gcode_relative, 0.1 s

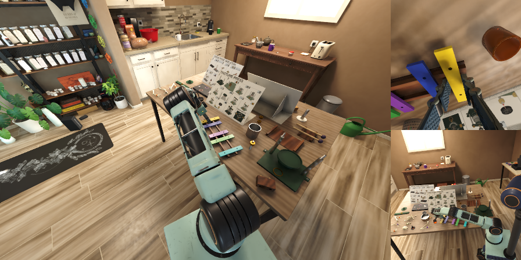R 648 -306 834, -2 -50 -87, 100 -5 0, 27. Base. Camera -6 101 1493, 64 -29 -71, -42 -91 0

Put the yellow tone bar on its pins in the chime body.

G91 G1 X-0.3 Y1.7 Z4.9 A0.0 B0.0 C0.2 S0.1
